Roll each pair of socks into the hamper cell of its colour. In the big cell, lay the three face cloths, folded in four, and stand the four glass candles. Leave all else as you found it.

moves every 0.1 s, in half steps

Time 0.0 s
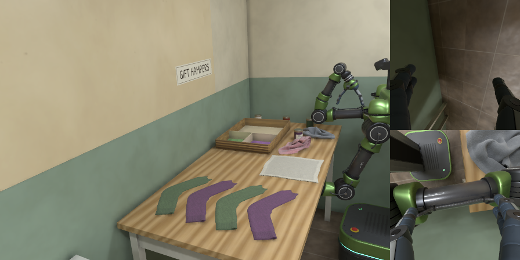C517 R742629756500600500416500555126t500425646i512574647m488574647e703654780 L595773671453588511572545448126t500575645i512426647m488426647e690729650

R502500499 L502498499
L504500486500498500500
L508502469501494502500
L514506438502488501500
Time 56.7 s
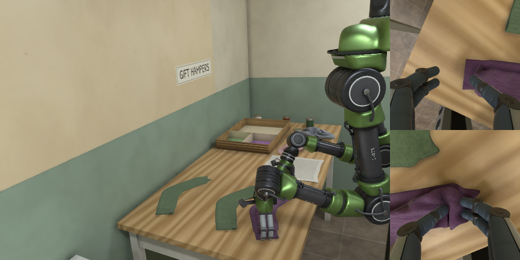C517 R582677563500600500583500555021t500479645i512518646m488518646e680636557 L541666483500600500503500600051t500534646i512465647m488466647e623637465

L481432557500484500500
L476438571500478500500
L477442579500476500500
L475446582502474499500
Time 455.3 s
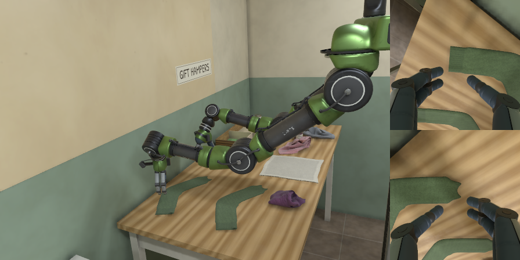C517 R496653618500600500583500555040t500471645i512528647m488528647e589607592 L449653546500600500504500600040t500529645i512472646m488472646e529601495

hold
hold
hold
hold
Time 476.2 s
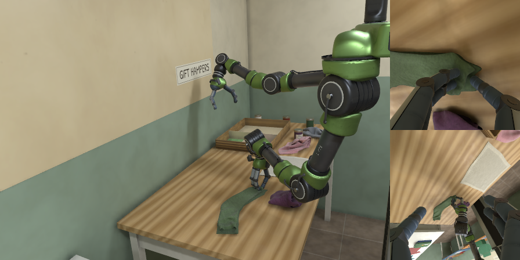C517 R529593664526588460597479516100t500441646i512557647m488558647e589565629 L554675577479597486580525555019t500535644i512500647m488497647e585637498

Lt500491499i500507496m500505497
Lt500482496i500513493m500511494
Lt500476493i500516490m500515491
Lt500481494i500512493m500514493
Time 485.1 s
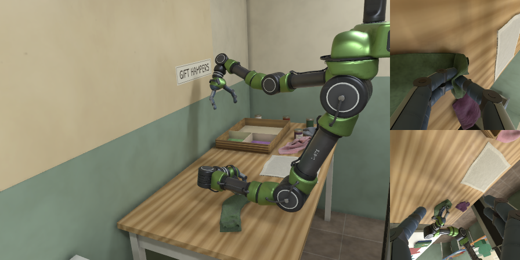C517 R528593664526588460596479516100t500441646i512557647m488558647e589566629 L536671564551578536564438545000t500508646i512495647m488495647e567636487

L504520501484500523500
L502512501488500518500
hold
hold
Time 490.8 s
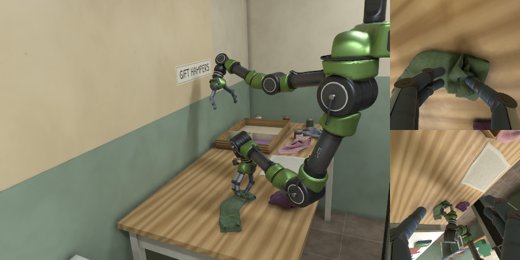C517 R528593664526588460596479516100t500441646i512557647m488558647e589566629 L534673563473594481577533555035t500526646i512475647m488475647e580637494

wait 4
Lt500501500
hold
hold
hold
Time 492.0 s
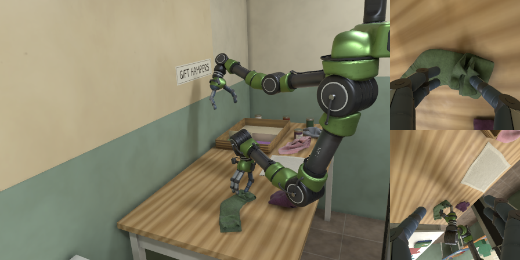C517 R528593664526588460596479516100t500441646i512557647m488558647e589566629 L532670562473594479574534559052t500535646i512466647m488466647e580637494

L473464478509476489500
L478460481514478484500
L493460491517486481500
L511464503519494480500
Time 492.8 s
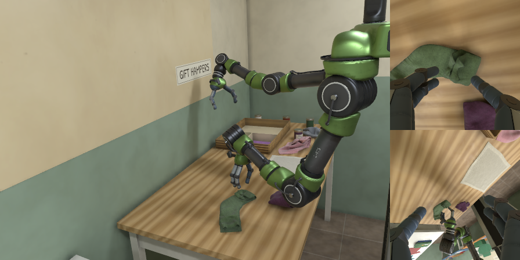C517 R528593664526588460596479516100t500441646i512557647m488558647e589566629 L535662564491599492573512567054t500536646i512465647m488465647e577637493

L538500525508512492500
L532500518507510494500
hold
L511500503
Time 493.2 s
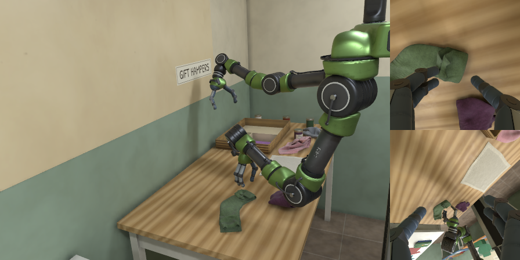C517 R528593664526588460596479516100t500441646i512557647m488558647e589566629 L540662567494600496577507563054t500536646i512465647m488465647e578637493

hold
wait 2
L504502501
L507506502500502500500
L512512505
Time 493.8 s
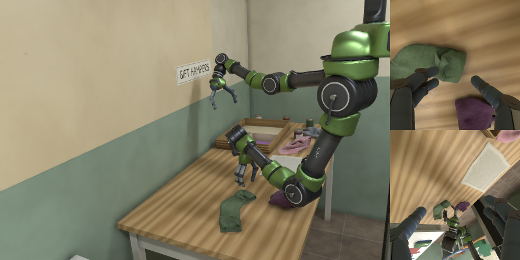C517 R528593664526588460596479516100t500441646i512557647m488558647e589566629 L541662568494600496577507563054t500536646i512465647m488465647e578637494

L517516508499504502500
L519520509499504502500
L522522511497504503500
L522522511497504503500
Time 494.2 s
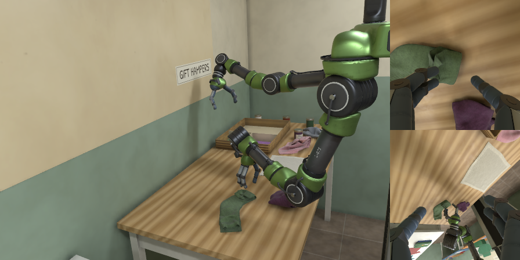C517 R528593664526588460596479516100t500441646i512557647m488558647e589566629 L543665569493600495578509561054t500536646i512465647m488465647e579637494

L519522509499506502500
L517524508499504504500
L514524506499504504500
L509526502497502505500
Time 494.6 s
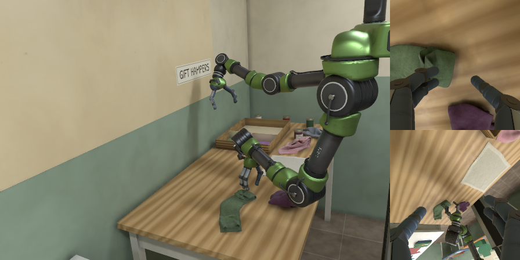C517 R528593664526588460596479516100t500441646i512557647m488558647e589566629 L546669571491599494580511559054t500536646i512465647m488465647e581637494

L503528497497502505500
L493526491
L486520487497500503500
L481514485
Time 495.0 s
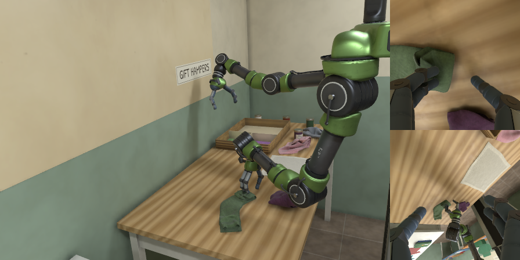C517 R528593664526588460596479516100t500441646i512557647m488558647e589566629 L546674570489599492580514559054t500536646i512465647m488465647e582638493

L481512483
L484512486502500499500
L490512488
L496510493
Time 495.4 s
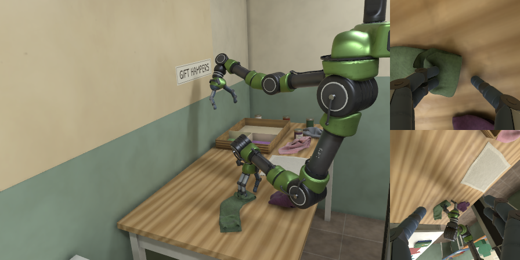C517 R528593664526588460596479516100t500441646i512557647m488558647e589566629 L543676568489599492580514559054t500536646i512465647m488465647e581638492

hold
L499502496
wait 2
L499502498500500500500
Lm500499500
L499502496t500495500i500505500m500505500
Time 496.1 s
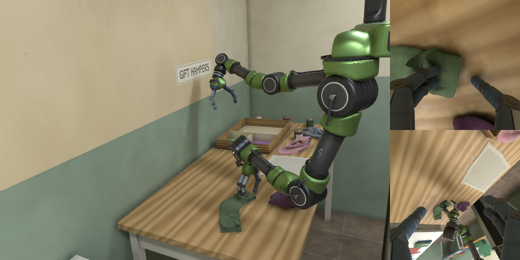C517 R528593664526588460596479516100t500441646i512557647m488558647e589566629 L543676568489599493580513559054t500536645i512465647m488465647e581638492

L496502495
L494502493499500502500t500495500i500505500m500505500
L494500493t500495500i500505500m500506500
L494500493497500503500t500495500i500505500m500506500
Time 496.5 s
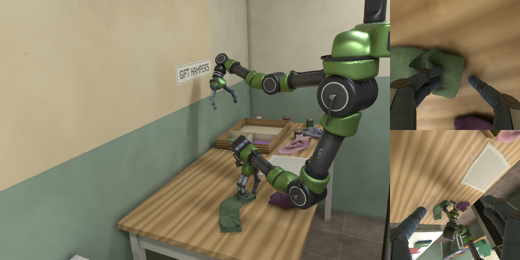C517 R528593664526588460596479516100t500441646i512557647m488558647e589566629 L542676568489599492580514558045t500532645i512470647m488470647e581638491

L494500493497500505500t500495500i500505500m500506500
L494500493497500505500t500495500i500505500m500506500
L496500493497500505500t500495500i500505500m500506500
L496500493495500505500t500495500i500505500m500506500
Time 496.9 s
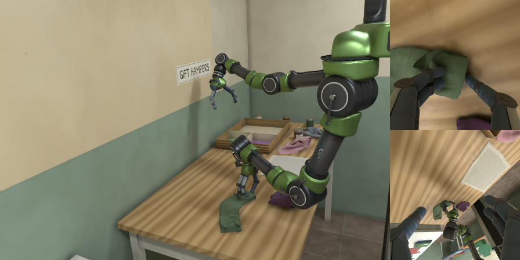C517 R528593664526588460596479516100t500441646i512557647m488558647e589566629 L541676567486599491580516558033t500525645i512475647m488476647e581638492

L496500493495500505500t500495500i500505500m500506500
L494500493495500505500t500495500i500505500m500506500
L494500493496500507500t500495500i500505500m500506500
L494500493494500508500t500495500i500505500m500506499
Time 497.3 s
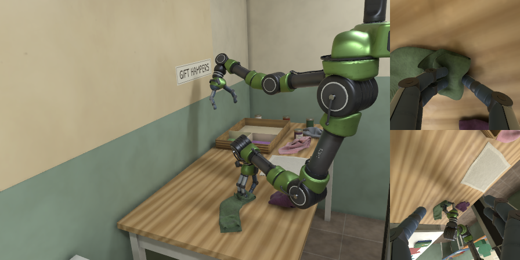C517 R528593664526588460596479516100t500441646i512557647m488558647e589566629 L540676566483598488579521558021t500520645i512480647m488482647e581638492

L496500493493500510500t500495500i500505500m500506499
L496500493493500510500t500495500i500505500m500506500
L496500495491500513500t500495500i500505500m500505500
L496500495493500510500t500495500i500505500m500506500
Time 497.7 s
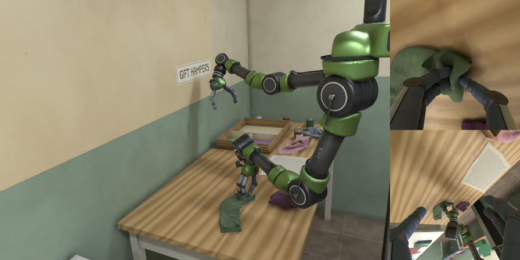C517 R528593664526588460596479516100t500441646i512557647m488558647e589566629 L539676565478596484578528557011t500514646i512486647m488487647e582638493

L497500497494500508500t500495500i500505500m500506500
L499500496t500494500i500506500m500506500
Lt500494500i500506500m500507499
Lt500493499i500507499m500508498
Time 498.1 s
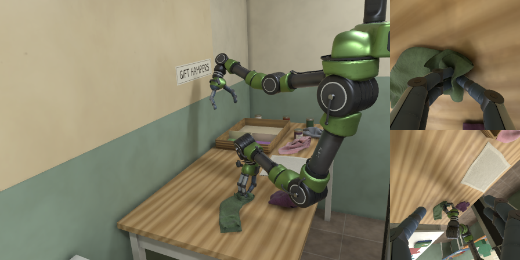C517 R528593664526588460596479516100t500441646i512557647m488558647e589566629 L538676565474595481577532556003t500511647i512490648m488491648e582638493

Lt500498499i500508499m500504499
hold
Lt500491496i500506497m500508497
Lt500483492i500511494m500514494
Lt500476488i500517491m500519491
Lt500476487i500518491m500520490
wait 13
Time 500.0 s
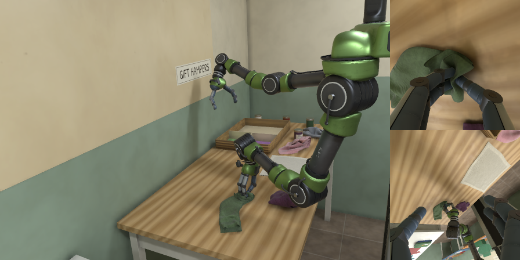C517 R528593664526588460596479516100t500441646i512557647m488558647e589566629 L538676565474595481576532556000t500508646i512492647m488493648e582638493

L501496498507498494500
L499492496511498487500
L496482495517498479500
L496476495523498471500
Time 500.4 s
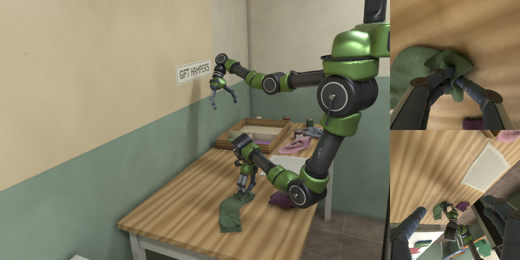C517 R528593664526588460596479516100t500441646i512557647m488558647e589566629 L538675565481597486578523558000t500508646i512492647m488493647e581638492

L496470493526498466500
L496468493529498463500
L493468491529496463500
L493472491530496465500
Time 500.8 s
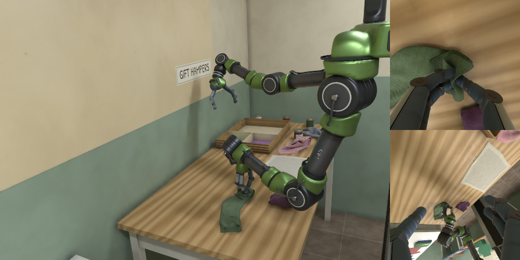C517 R528593664526588460596479516100t500441646i512557647m488558647e589566629 L538670565501600501579498561000t500508646i512493647m488493647e578638490

L491476490530494465500
L490480488530494465500
L490482486530494465500
L488482487530492465500
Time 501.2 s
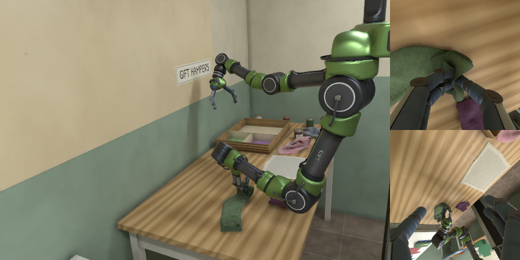C517 R528593664526588460596479516100t500441646i512557647m488558647e589566629 L537667564520596518574473561000t500508646i512493647m488493647e575638487

L487484485530492465500
L484486482530490467500
L481492476532490466500
L476496474533488468500
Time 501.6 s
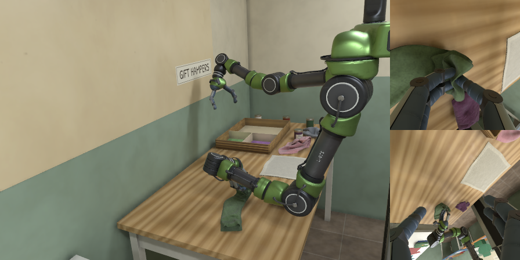C517 R528593664526588460596479516100t500441646i512557647m488558647e589566629 L534665561537587534564450558000t500508646i512493647m488494647e573638483

L475498472531486469500
L473500472529486471500
L476508474521486480500
L478518475513488488500
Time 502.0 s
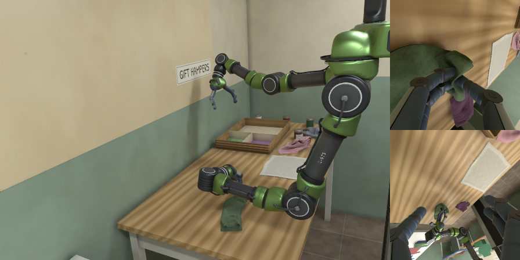C517 R528593664526588460596479516100t500441646i512557647m488558647e589566629 L530665558545574549551433554000t500508646i512493647m488494647e572639480

L480524474505488495500
L481528476500488500500
L487528485490490509500
L494526493480494518500
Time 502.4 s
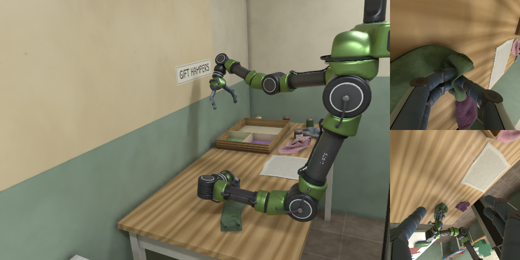C517 R528593664526588460596479516100t500441646i512557647m488558647e589566629 L527670555542575551548434558000t500508646i512493647m488494647e573639478

L500522500475496522500
L504516501476498519500
hold
hold
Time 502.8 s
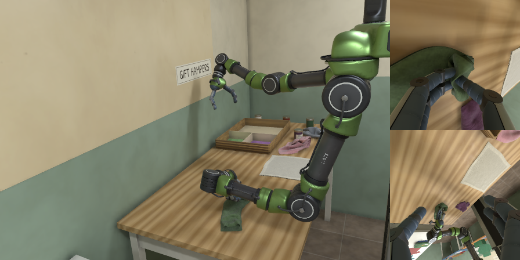C517 R528593664526588460596479516100t500441646i512557647m488558647e589566629 L527672555534584542553446566000t500508646i512493647m488494647e575640478

hold
L499500498
hold
hold
L502500499495500504500
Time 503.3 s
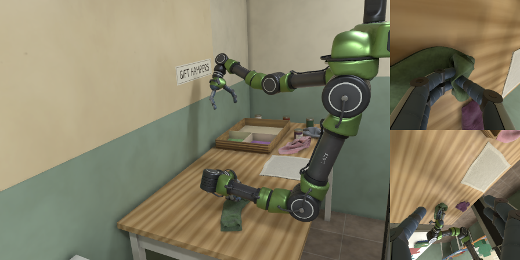C517 R528593664526588460596479516100t500441646i512557647m488558647e589566629 L527673555533585542553447566000t500508646i512493647m488494647e575640478

L502498499488500510500
L502498499480500516500
L504500501475500522500
L504500501470500525500
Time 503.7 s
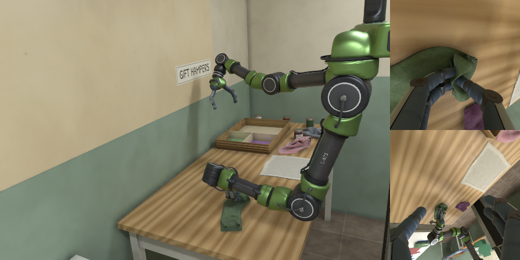C517 R528593664526588460596479516100t500441646i512557647m488558647e589566629 L527673555525591532557459571000t500508646i512493647m488494647e576640479

L504500501468500526500
L502500501468498526500
L502500501468498526500
L502500501473500522500
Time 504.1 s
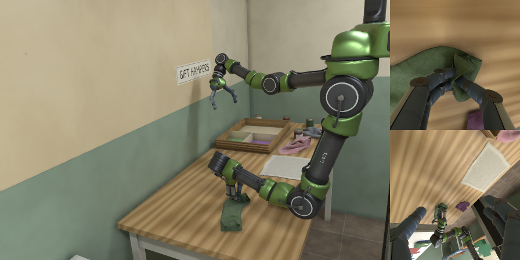C517 R528593664526588460596479516100t500441646i512557647m488558647e589566629 L527673555512598515561481577000t500508645i512493647m488493647e577640481

L502500501478500519500
hold
hold
L501500498497500503500
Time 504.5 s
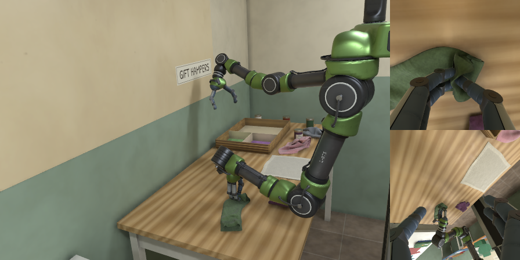C517 R528593664526588460596479516100t500441646i512557647m488558647e589566629 L527674555506600508562490578000t500508645i512493647m488493647e578640483

hold
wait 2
Lm500518491
Lt500487493i500509495m500509495
Lt500506498i500493498m500492498
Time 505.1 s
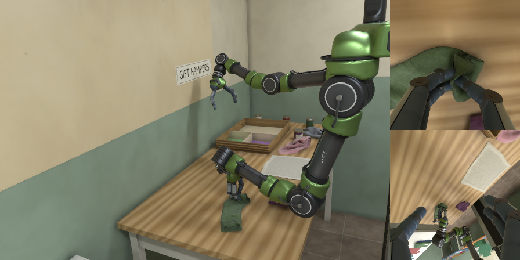C517 R528593664526588460596479516100t500441646i512557647m488558647e589566629 L527674555505600507562491578000t500508645i512492647m488492647e578640483

Lt500519500i500482499m500482499
Lt500521501i500480500m500480500
Lt500520501m500484500
Lt500512500i500493500m500493500
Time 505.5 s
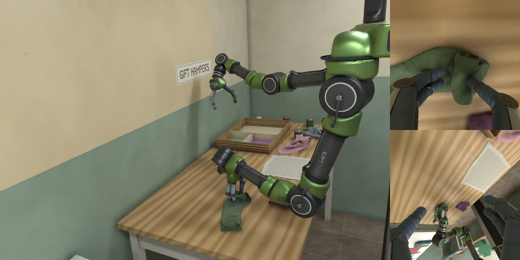C517 R528593664526588460596479516100t500441646i512557647m488558647e589566629 L527674555505600507562491578040t500530645i512473646m488473646e578640483

Lt500503500i500499500
Lt500497500
hold
hold
hold
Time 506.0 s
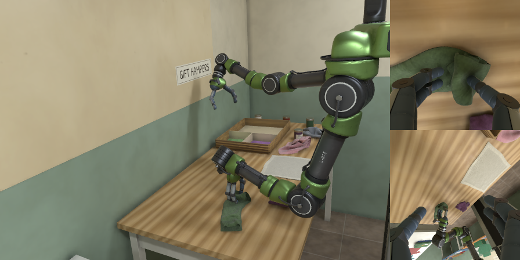C517 R528593664526588460596479516100t500441646i512557647m488558647e589566629 L527674555505600507562491578039t500529645i512473646m488472646e578640483

hold
L499498496497500503500
L498498494493500506500
L498498494488500510500
L498498494486500510500
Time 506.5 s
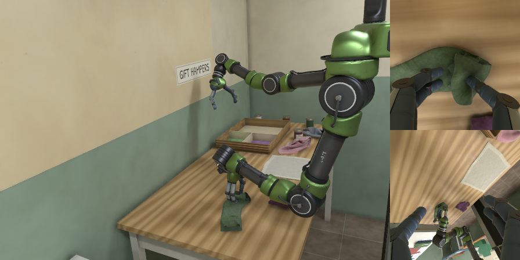C517 R528593664526588460596479516100t500441646i512557647m488558647e589566629 L527674554502600503563497578039t500529645i512473646m488472646e578639483

L498498494486500510500
L498498492486500510500
L498498492488500510500
L496498493490500509500
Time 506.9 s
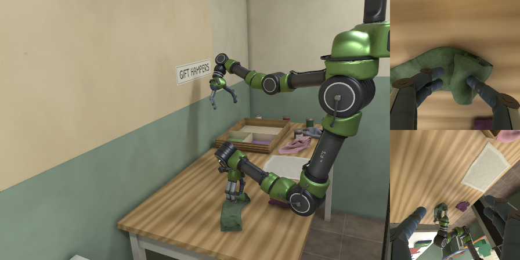C517 R528593664526588460596479516100t500441646i512557647m488558647e589566629 L526673554496600496562506578039t500529645i512473646m488472646e578639484

L496498493491500507500
L496498493493500506500
L496498493493500504500
L498498492493500506500
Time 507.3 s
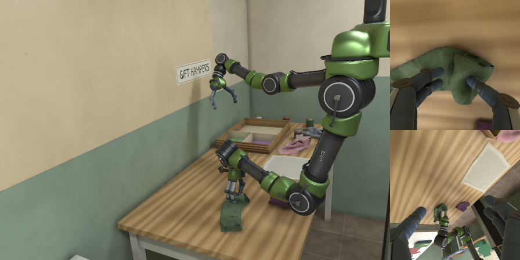C517 R528593664526588460596479516100t500441646i512557647m488558647e589566629 L525673553493599492562511578039t500529645i512473646m488472646e578639485

L498496494488500510500
L501494496483500513500t500499500
L502492499480500516500t500499500
L502492499478500519500t500499501
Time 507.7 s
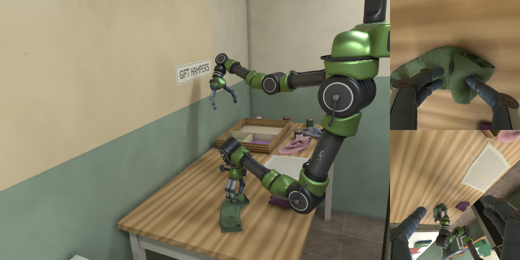C517 R528593664526588460596479516100t500441646i512557647m488558647e589566629 L525673552486598483561522576039t500528645i512473646m488472646e578639487

L502492499478500519500
L502492499480500516500
L502494499485500513500
L501496498
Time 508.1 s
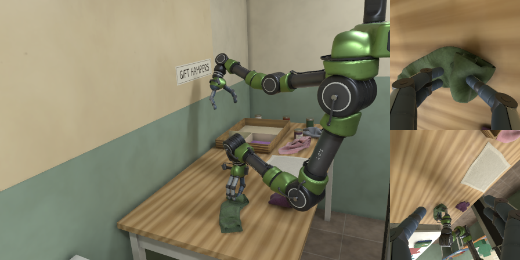C517 R528593664526588460596479516100t500441646i512557647m488558647e589566629 L525672552478594473559535573038t500528646i512473646m488472646e579638489

hold
hold
Lt500500499
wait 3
Lt500501500
Lt500506500i500495500m500496500
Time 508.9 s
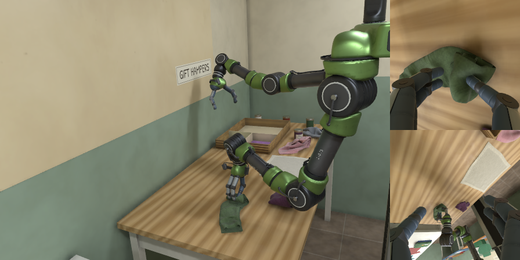C517 R528593664526588460596479516100t500441646i512557647m488558647e589566629 L525671552477593472558536573039t500528645i512473646m488472646e579638490

L499492496t500511500i500492500m500492500
L496484493t500511500
L492472488t500509500
L489464484501500498500
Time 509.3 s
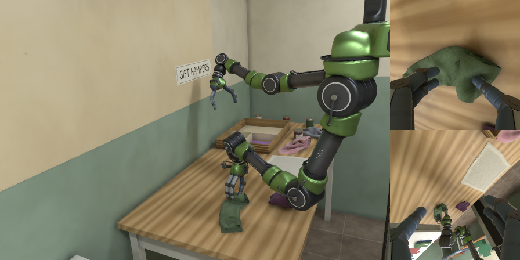C517 R528593664526588460596479516100t500441646i512557647m488558647e589566629 L524669551477593472558536573058t500540645i512466646m488465646e579638490

L492460486509500493500t500499500
L495460491517500487500t500496500
L502464499524500481500
L508466506527500478500
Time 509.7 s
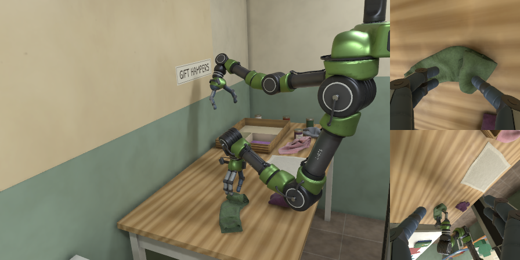C517 R528593664526588460596479516100t500441646i512557647m488558647e589566629 L524663551484597481561525576055t500537645i512465646m488465646e577638489

L517474516524500481500
L525484524519500486500
L530490531514500490500
L532494533512500490500
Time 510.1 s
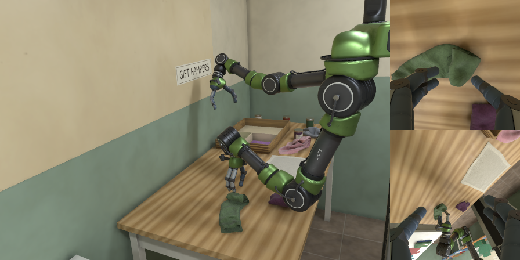C517 R528593664526588460596479516100t500441646i512557647m488558647e589566629 L528660555492599491562512577055t500537645i512465646m488464646e576638489

L527496530510500493500
L523498523507500494500
L514498515
hold
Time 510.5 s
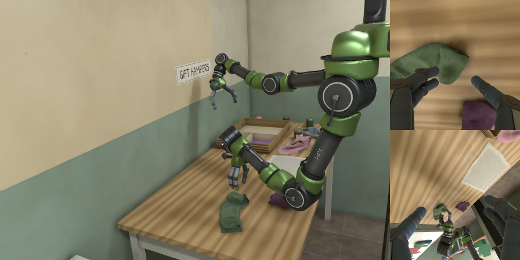C517 R528593664526588460596479516100t500441646i512557647m488558647e589566629 L531660559495600494563508578055t500537645i512465646m488464646e576638490

hold
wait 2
L503506497500502500500
L506516498499506502500
L510528499495510505500
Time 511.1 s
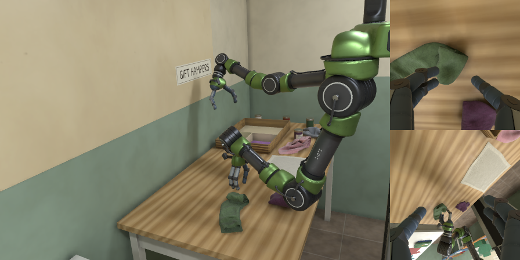C517 R528593664526588460596479516100t500441646i512557647m488558647e589566629 L531661559495600494563508577055t500537645i512465646m488464646e577638490

L512538499492512508500
L515544500490514509500
L515546500490516509500
L510548499491512507500
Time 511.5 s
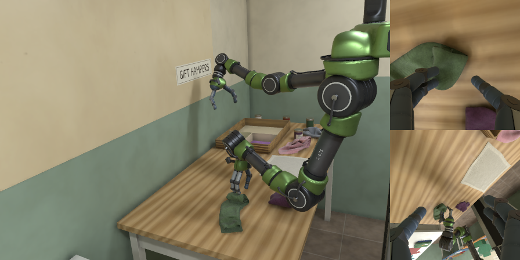C517 R528593664526588460596479516100t500441646i512557647m488558647e589566629 L533668559490599490568514572055t500537645i512465646m488464646e579638489

L508548500495508505500
L506542498
L503532497
L501520498
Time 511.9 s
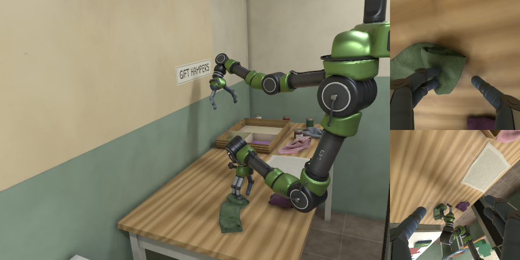C517 R528593664526588460596479516100t500441646i512557647m488558647e589566629 L534675559487598488570517569055t500537645i512465646m488464646e580639488

hold
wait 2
Li500499501m500501501
hold
Lt500496500i500504500m500504500
